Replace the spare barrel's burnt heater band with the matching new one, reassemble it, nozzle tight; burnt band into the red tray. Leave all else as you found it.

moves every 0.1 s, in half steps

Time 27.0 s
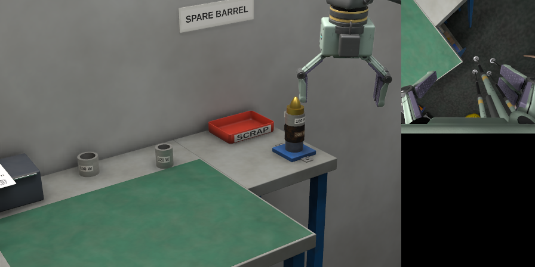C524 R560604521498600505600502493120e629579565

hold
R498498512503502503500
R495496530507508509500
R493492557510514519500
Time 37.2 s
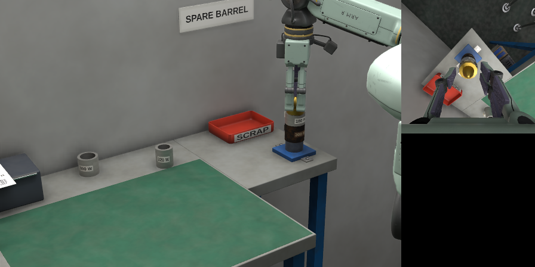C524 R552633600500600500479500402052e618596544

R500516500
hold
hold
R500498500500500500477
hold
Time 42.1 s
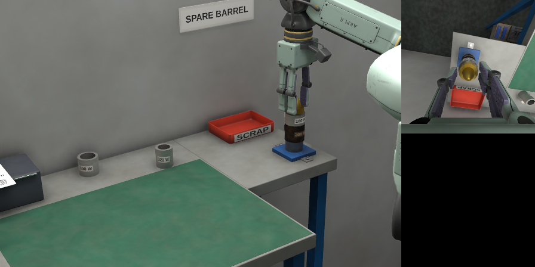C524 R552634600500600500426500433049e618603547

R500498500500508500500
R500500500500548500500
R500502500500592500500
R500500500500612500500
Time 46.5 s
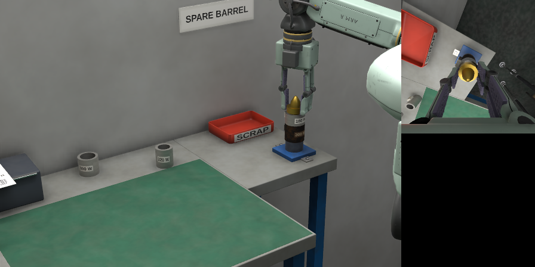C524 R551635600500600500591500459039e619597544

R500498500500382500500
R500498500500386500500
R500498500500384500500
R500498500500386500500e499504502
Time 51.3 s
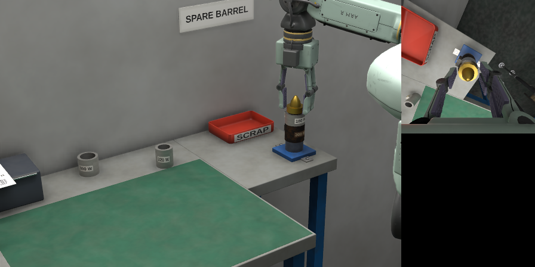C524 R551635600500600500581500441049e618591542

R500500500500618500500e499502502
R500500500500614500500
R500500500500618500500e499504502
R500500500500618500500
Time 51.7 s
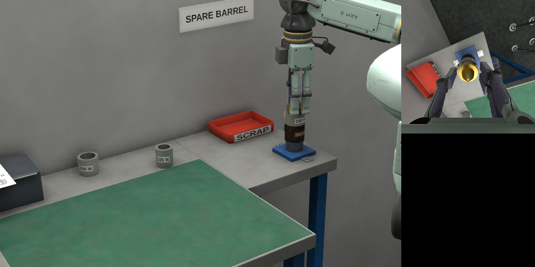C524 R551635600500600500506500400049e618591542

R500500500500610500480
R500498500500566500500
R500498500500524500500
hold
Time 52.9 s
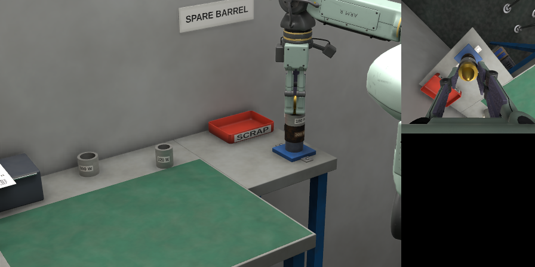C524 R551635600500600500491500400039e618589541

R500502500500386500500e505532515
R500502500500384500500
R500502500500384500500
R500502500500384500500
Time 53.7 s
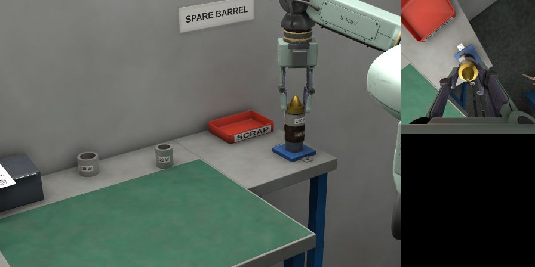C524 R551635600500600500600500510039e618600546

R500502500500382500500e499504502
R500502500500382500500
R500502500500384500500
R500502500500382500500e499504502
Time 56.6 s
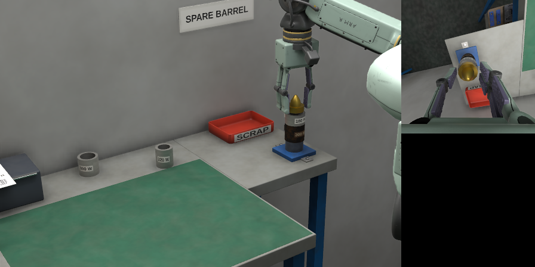C524 R551634600500600500402500478049e618603547

R502500501500614500500
R500500500500616500500
R500500500500618500500
R500500500499616502500
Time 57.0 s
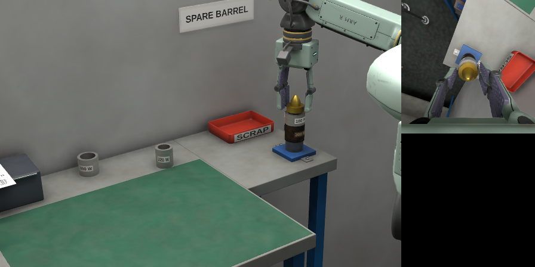C524 R551635600501600500415501552049e618599545

R500500500500616500500
R500500500500618500500e501472487
R500500500500616500500
R501500498500618500500
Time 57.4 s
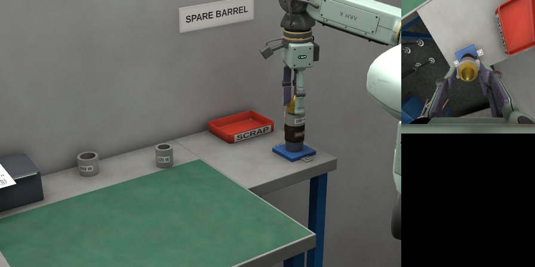C524 R551635600500600500498500600049e618593543

R500500500500614500500
R500500500500616500500e501494496
R500500500500616500500
R500500500500614500500e502504501
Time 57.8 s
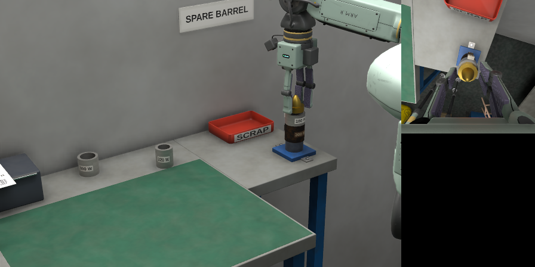C524 R551635600500600500576500565049e618590542

R500498500500616500500e501506503
R500500500500618500500e499502502
R500500500501616498500e500502500
R500500500500616500500
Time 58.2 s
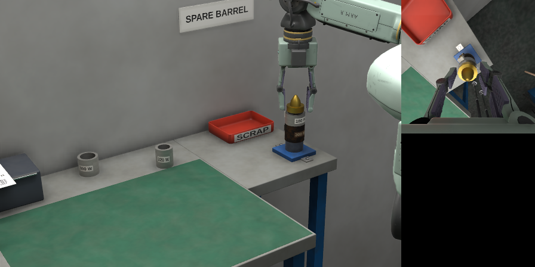C524 R551634600500600500598500482049e618591542

R498500499500616500500e500500500
R500500500500616500500
R500502500500614500500e499502502
R502500501500618500500e501506503
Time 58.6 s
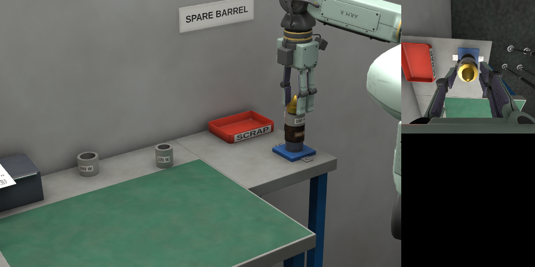C524 R551635600500600500549500413049e618591542

R500500500500616500500
R500500500500616500500
R500498500500608500480
R500500500500568500500
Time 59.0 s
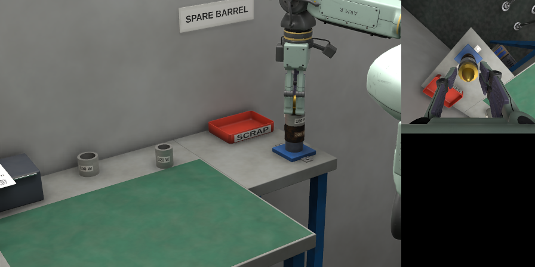C524 R551634600500600500470500404047e617587540

R500500500500524500500
hold
hold
hold
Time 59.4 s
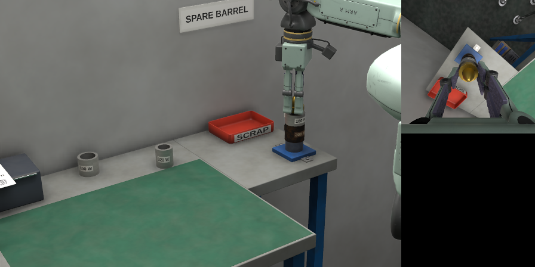C524 R551635600500600501466501406039e617586540

hold
hold
hold
hold
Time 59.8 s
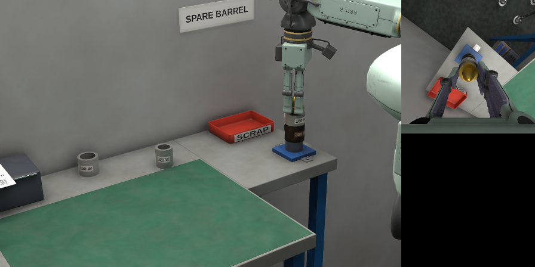C524 R551635600500600501466501406039e617586540

R500500500500450500500
R500500500500402500500
R500500500500386500500
R500500500500384500500
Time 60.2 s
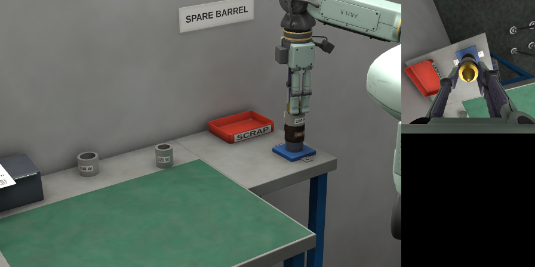C524 R551635601500600500534500406039e618590541

R501500498500382500500
R501500498500384500500
R501500498500386500500
R501500498500382500500e501530513
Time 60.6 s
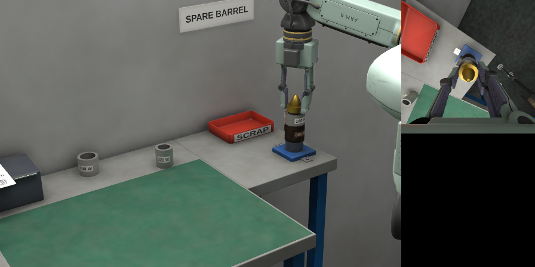C524 R551635600500600500590500456038e618595544

R501500498500382500500
R502500501500384500500
R502500501501384498500
R502500501501386498500
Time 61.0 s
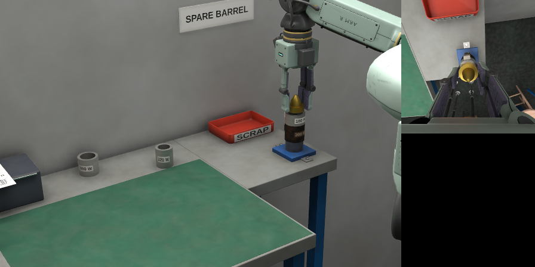C524 R551634600500600500585500552038e618601546

R500498500500386500500e501496498
R502498501500384500500
R502498501500382500500
R502500501500384500500e500498500
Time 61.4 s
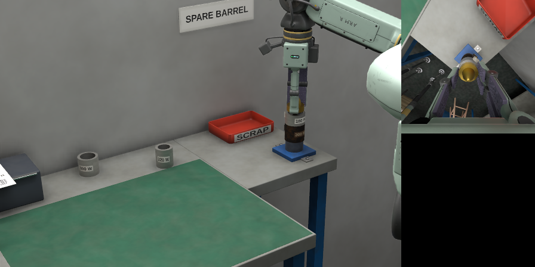C524 R551634600500600500514500599038e618602547

R502500501500386500500e502488494
R500498500502384501500
R499500502500386500500
R499500502500384500500e499492497
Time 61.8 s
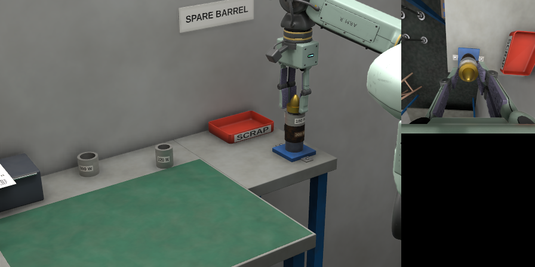C524 R551634600500600499432500573038e618602547

R499498502500382500500
R500498500502386501500
R500500500500386500500e501496498
R500498500500382500500e500488496
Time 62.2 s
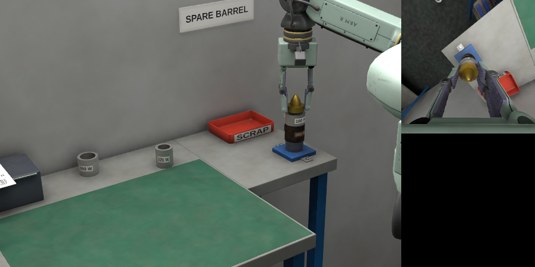C524 R551634600500600500400500494038e618601546

R500494500500382500500
R500492500500392500500
R499494502500430500500
hold
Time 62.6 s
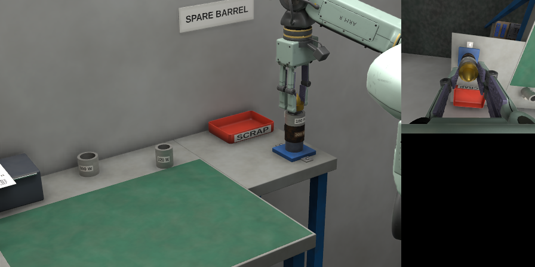C524 R551633600500600500423500436038e618602547

hold
hold
R501484498500510500500
R498470499500522500500
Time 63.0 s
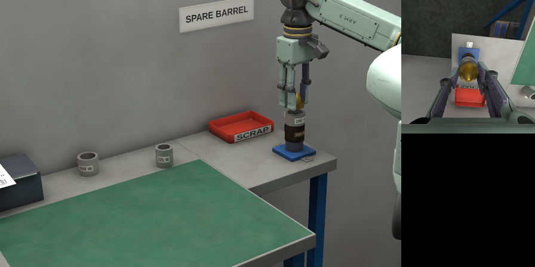C524 R551631600500600500419500441038e617601547

R487468501500532500500
R473478504500542500500
R453492510500554500500
R437502512500564500500
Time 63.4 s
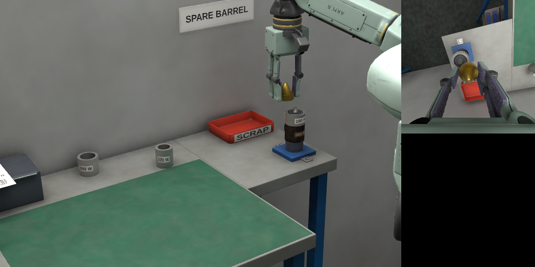C524 R544628602500600499404500473038e611597548

R428506513502570501500
R428508513502572501500
R434514511502572501500
R443524510500572500500
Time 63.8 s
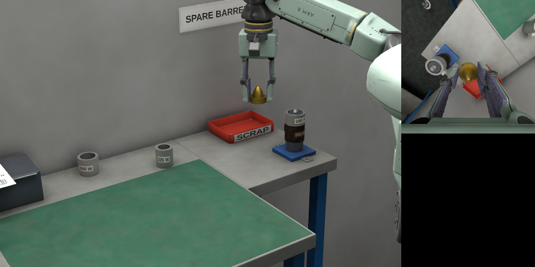C524 R528631604500600500404500527038e597596550

R453538510500572500500
R465554508502572501500
R479574505502572501500
R491586501500572500500
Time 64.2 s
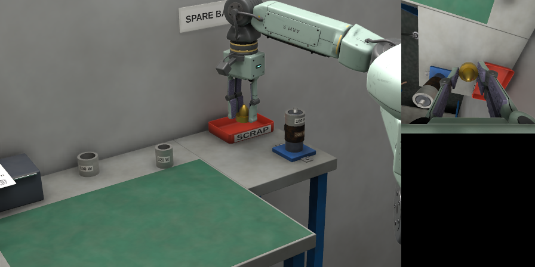C524 R522642606500600500427500569038e592600552

R498582499500566500500
R500570500500558500500
R502548501502542501500
R500526500501524503500
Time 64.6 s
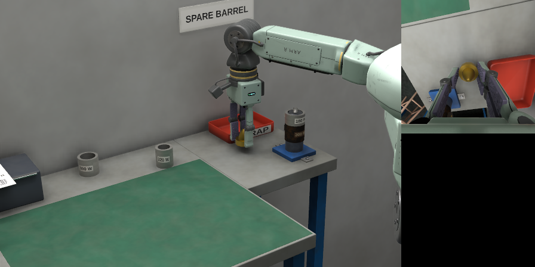C524 R522658606500600501464500593038e595606554

R501518498499512502500
R501518498
R500518500
R500514500
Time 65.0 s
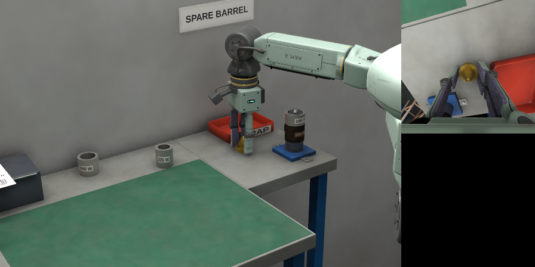C524 R522662606500600500467500594038e596608554

R500508500
hold
hold
R500500500
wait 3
R500500500500500500512
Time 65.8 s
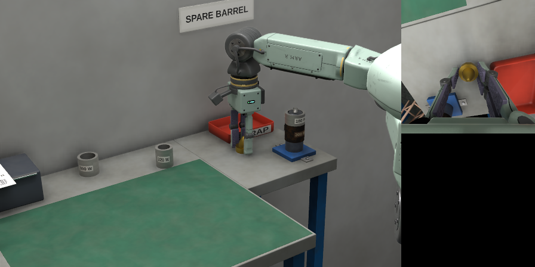C524 R522662606500600500467500594039e596608554

hold
hold
hold
hold
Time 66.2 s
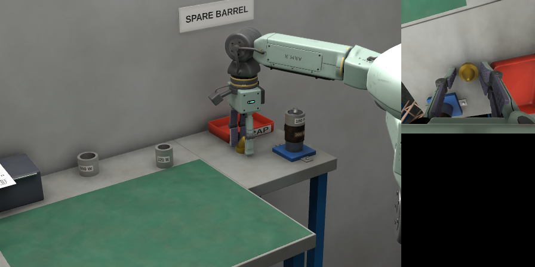C524 R522662606500600500467500594051e596608554

hold
R500496500500502500520
R500482500499504502500
R500460500499508504500
R500434500498514506500
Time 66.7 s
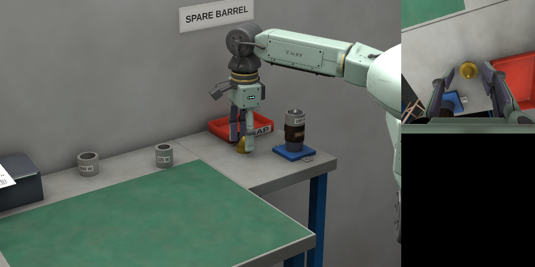C524 R522658606498600499470500595062e596607554

R505420498499522508500
R514418491501530513500
R526430489506538517500
R534450485511548521500
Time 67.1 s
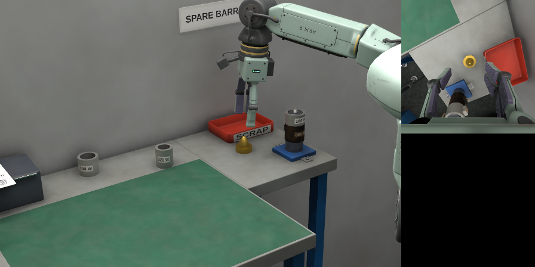C524 R525641604489599503492496600071e603599550

R537466482513556527500e603490467
R542474480515560527500e605508465
R547476479515560527500e602506458
R549478478515560527500e595496449
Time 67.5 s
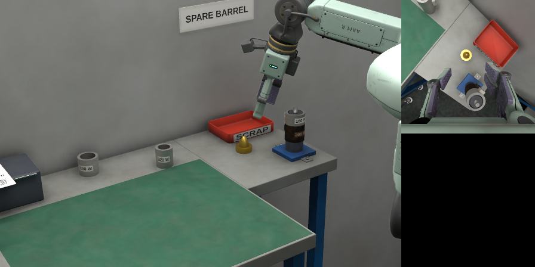C524 R534634600475594523537488592071e626598542

R549478478513560527500e582488444
R547478477513558527500e572508453
R547478479513558527500e563518458
R546480481513560527500e551502455
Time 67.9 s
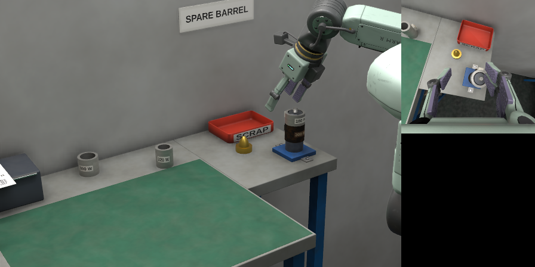C524 R545629595471584546576490565071e642599531

R543490489514558525500
R534512500514550520500
R522532515511540515500
R508544524508526507500
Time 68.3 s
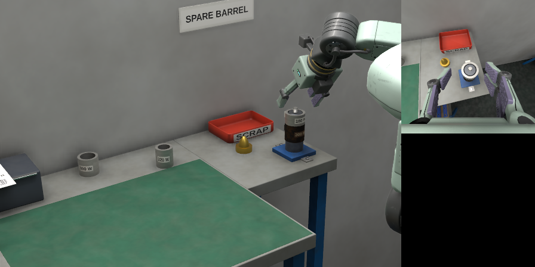C524 R552630594479575562594498534071e649598524

R496546526505514504489
R493540523
R496526516500502500465
hold
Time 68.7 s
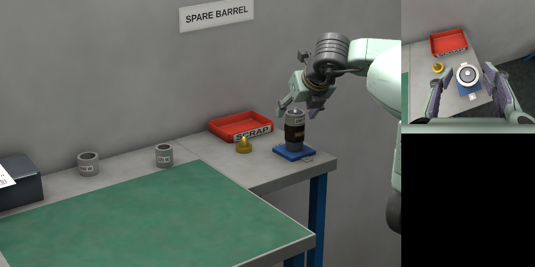C524 R552639600483573567597500525061e647600527

hold
hold
hold
hold
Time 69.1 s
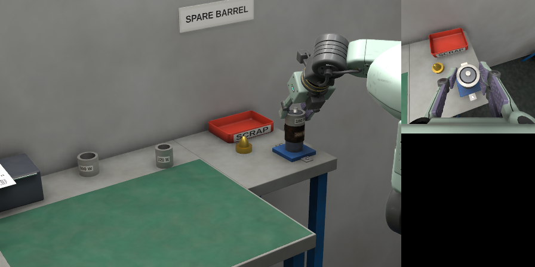C524 R551640600483573567597500525045e647600528

hold
hold
hold
hold
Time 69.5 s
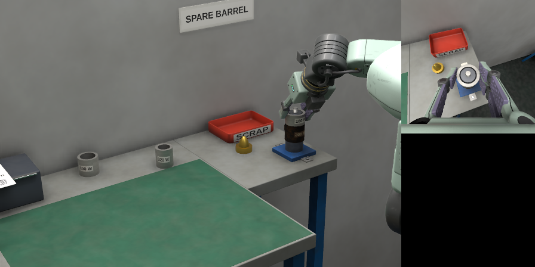C524 R551640600483573567597500525044e647600528

R500484500
R500464500
R500438500e497486497
R498422495504498500500e493500506
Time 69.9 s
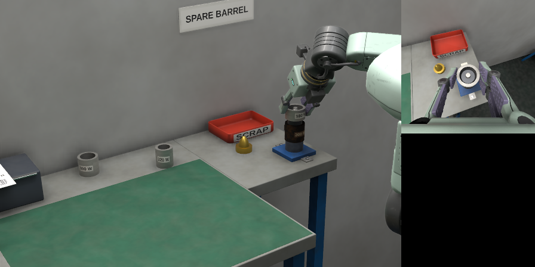C524 R551635600483574565597500525044e646599528

R482432480504494500500e492502510
R466458461500490500500
R448488446500486500500
R435506434500482500500
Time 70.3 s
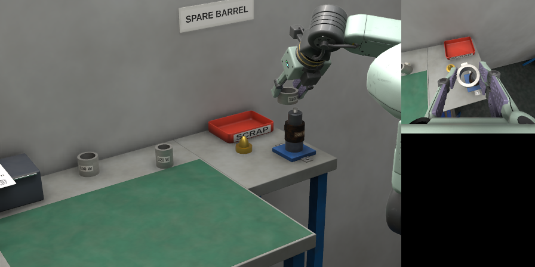C524 R544624592478572565595500532044e643598529

R435530434500480500500
R444552444498482499500
R463574462497488501500
R479590477
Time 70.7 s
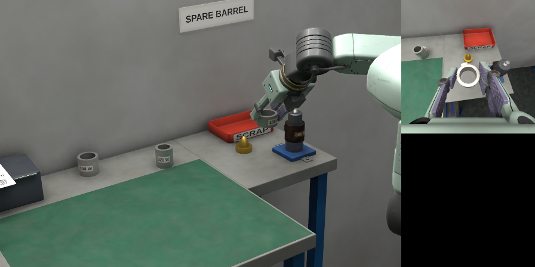C524 R532635580471573562590500543044e640600533

R493596491
R497588497500500500500
R500566500
R501544498
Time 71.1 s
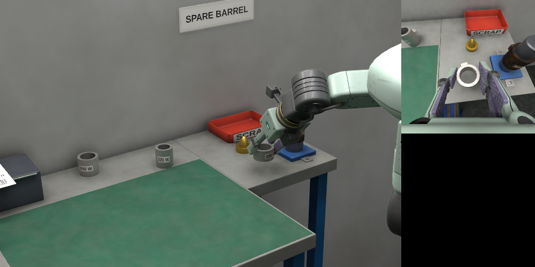C524 R531653579470572562590500543044e640608536

R500530500
R500522500
R502518501
R502514501
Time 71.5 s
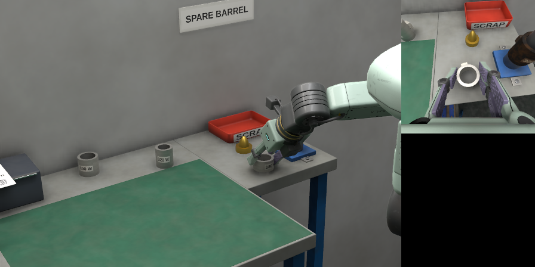C524 R531659579470573562590500544044e640611537

R500510500
hold
hold
R500500500
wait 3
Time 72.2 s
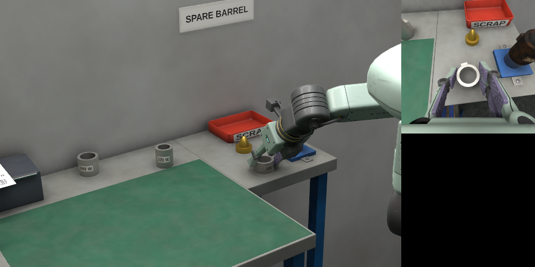C524 R531659579470573562590500543044e640612537

R500500500500500500512
hold
hold
hold
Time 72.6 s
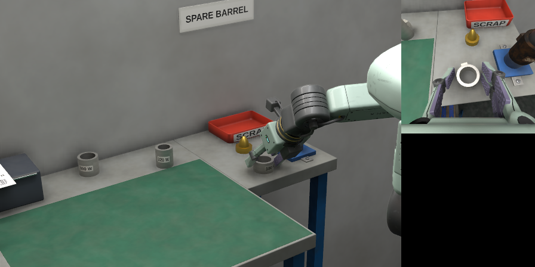C524 R531660579470573562590500544057e640612537

R501496498500500500514
R503482493
R509464486
R518442481
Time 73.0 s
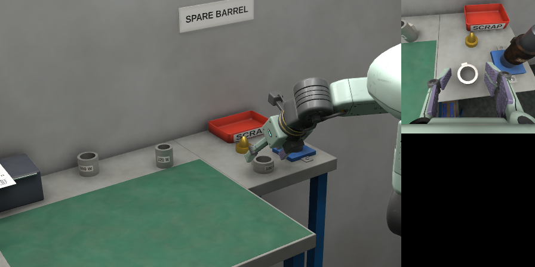C524 R533654577470573562590500543071e641610536

R534432485500504500500
R557440503502512501500
R575458522504520501500
R584476539504524501500
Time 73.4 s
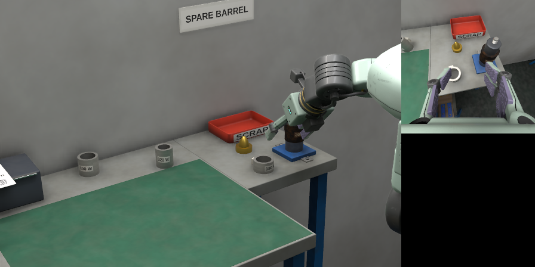C524 R546642579476571566594500534071e649605527

R571494551502522501500
R537516566502514501500
R507530571503506499489
R493532562
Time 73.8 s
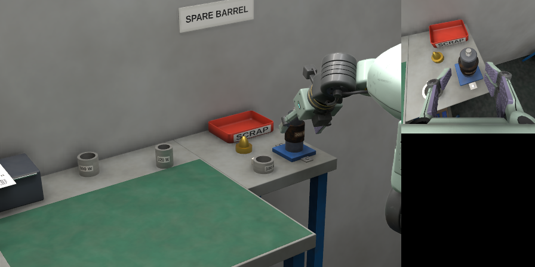C524 R553646593482570569597500525071e652608526

R491526546
R491520535500500500500
R493514523
R496506511
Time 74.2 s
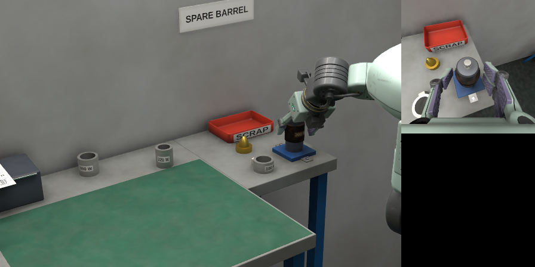C524 R552650600482571569597500525061e649611530

hold
hold
R498500499500500500476
hold
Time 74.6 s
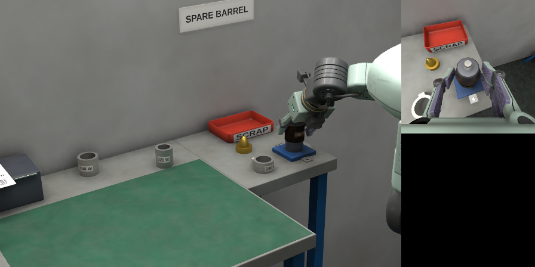C524 R551650600482570569597500525053e648611530

hold
hold
hold
hold
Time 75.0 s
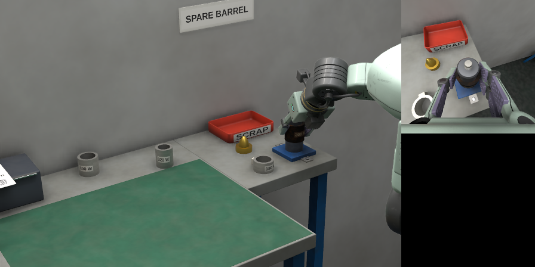C524 R551650600482570569597500525045e648611530

hold
hold
hold
hold
